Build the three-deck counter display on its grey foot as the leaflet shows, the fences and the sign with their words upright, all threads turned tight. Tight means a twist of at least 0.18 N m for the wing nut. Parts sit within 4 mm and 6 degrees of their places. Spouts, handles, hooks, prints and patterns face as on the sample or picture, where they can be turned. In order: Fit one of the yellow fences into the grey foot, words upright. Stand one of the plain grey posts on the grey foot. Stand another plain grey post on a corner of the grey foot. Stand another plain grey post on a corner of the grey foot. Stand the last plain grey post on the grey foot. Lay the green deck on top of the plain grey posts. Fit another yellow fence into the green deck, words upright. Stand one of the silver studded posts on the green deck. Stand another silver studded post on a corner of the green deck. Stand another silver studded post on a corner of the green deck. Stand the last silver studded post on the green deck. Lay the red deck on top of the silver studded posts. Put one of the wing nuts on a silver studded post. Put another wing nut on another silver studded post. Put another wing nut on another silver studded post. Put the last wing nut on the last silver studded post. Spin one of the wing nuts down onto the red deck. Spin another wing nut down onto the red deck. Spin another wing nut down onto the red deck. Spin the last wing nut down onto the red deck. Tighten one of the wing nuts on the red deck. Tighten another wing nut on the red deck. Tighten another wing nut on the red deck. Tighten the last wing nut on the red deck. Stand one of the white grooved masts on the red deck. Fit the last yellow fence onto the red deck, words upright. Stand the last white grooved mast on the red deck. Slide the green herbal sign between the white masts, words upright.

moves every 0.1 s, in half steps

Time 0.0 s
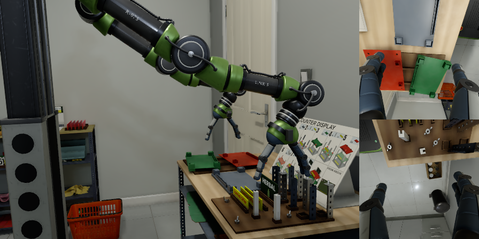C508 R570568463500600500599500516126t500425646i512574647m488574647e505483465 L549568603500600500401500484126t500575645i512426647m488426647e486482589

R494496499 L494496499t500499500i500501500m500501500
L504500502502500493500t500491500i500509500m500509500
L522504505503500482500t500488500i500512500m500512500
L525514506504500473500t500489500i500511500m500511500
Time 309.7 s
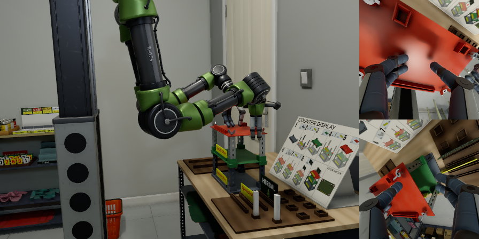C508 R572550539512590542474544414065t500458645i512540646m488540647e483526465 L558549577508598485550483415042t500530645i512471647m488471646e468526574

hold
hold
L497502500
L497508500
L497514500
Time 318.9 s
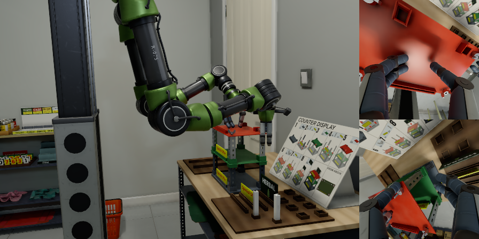C508 R580556538512590542474544414069t500454646i512540646m488540647e489525467 L558551577508599487550484415042t500530645i512471646m488471646e468526574

R454500494
R459500515t500505500
R467502529t500504500
R480500529
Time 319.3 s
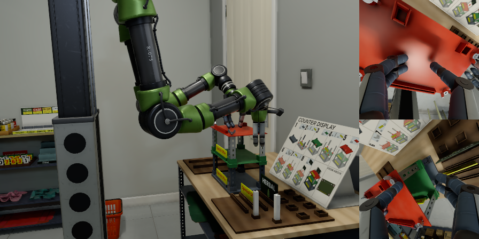C508 R573556538513590542474544414064t500460646i512540646m488540647e484526465 L559550577508599487550485415043t500530645i512471647m488471647e468526574

hold
hold
Rt500498500
Rt500497500
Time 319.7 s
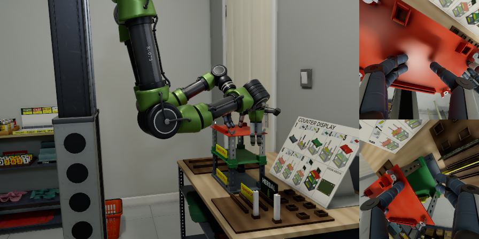C508 R572556540512590542474544414062t500462646i512540646m488540647e483526465 L559550577508599487550484415043t500530645i512471647m488471647e468526574

hold
R501502504t500496500
R504502505t500496500
R503500507t500495500
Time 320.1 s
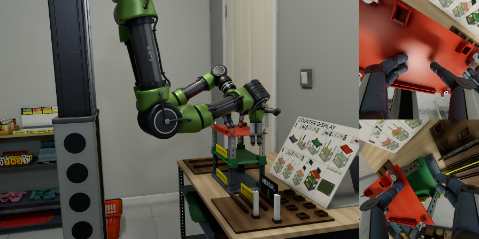C508 R572556540512590542474544414063t500461645i512540646m488540647e484526466 L559550577508599487550484415042t500530645i512471647m488471647e468526574

R503500510
R501500514t500495500 Li500490502
R503500516
R504500517t500495500
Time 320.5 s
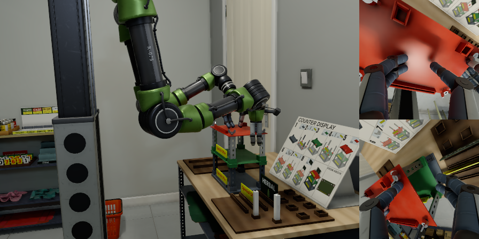C508 R572556542512590542474544414063t500460645i512540646m488540647e484526466 L559550577508599487550484415043t500530645i512470647m488471647e468526574

R505500519 Li500491502
R507500518t500494500
R511500517
R513500516
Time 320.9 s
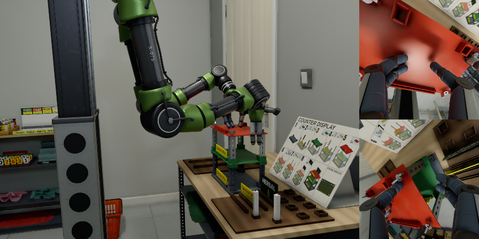C508 R573556544512590542474544414064t500459645i512540646m488540647e486526467 L559550577508599487550484415043t500530645i512470647m488471647e468526574

R516500513t500494500 Lm500492502
R517500512
R518500509
R519500508
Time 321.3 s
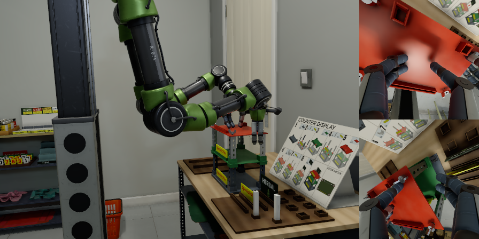C508 R574556545512590542475544414063t500460645i512540646m488540647e488526468 L559550577509599487549484415042t500530645i512471647m488471646e468526574

R500502503t500492500
R498502504 Li500491502
Rt500491501
Rt500492501
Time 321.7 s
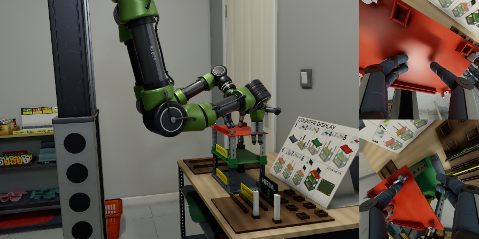C508 R574556545512590542475544414066t500457645i512540646m488540647e487526468 L559551577509599487549484415042t500530645i512471646m488471646e468526574

hold
Rt500496500 L497526500
Rt500497500 Lm500491503
R501500504t500498500
R497500505
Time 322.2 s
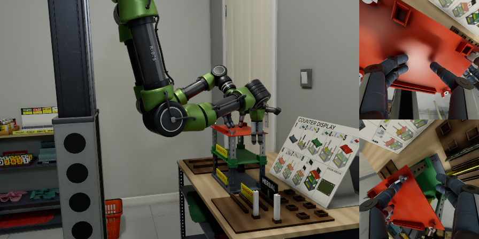C508 R574556546512590542475544414068t500456646i512540646m488540647e487526468 L559551577508599487550484415042t500530645i512471646m488471646e468526574

R493500503t500499500 Li500491503
R490498503
R488490502t500499499 L497526500
R491476505
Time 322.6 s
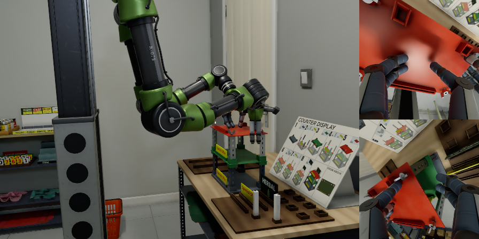C508 R572555546512590542474544414067t500456646i512540646m488540647e486526467 L559551577508599487550485415042t500530645i512471647m488471646e468526574

R493458501t500500499
R492440496497500500500t500501500
R473432486t500502500
R437438476499500498500 Lm500490503
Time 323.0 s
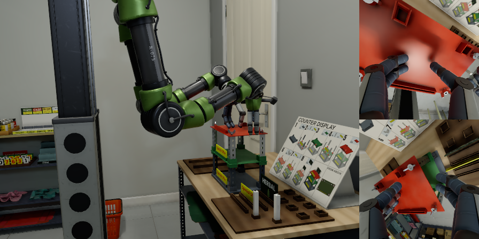C508 R570545544513590541474543414066t500457645i512540646m488540647e486526467 L559551577508599487550484415042t500530645i512471646m488472646e468526574

R406462470t500502500
R391498470
R406532476501502502500
R437558486
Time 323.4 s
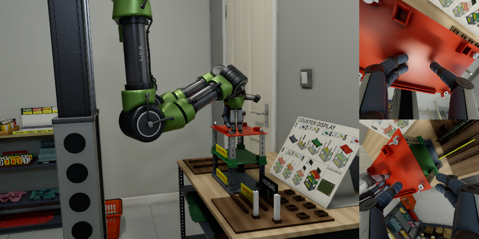C508 R553545539513590542474544414065t500458645i512540646m488540647e472527460 L558551577508599487550484415042t500530645i512471647m488471646e468526574

R472568494 Li500490502
R493564501
R500550500 Lm500489502
R501528502
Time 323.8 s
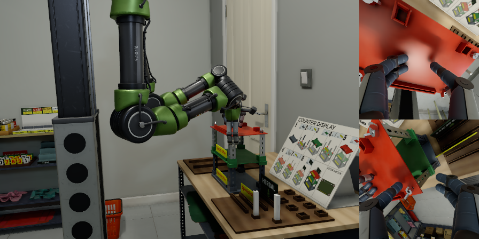C508 R551555539513590542474544414065t500458645i512540646m488540647e466527457 L559551577508599487550484415042t500530645i512471646m488471646e468526574

Lm500489503
hold
Li500490503
hold
R503500500
R503502485500498500500
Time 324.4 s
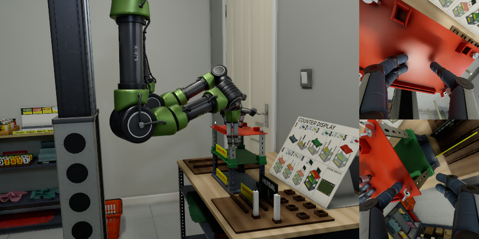C508 R551555539513590542474544414065t500458645i512540646m488540647e466527456 L559551577508599487550484415042t500530645i512471647m488471646e468526574

R502502468
R495504458498498501500
R485502459
R471502470 Li500490503
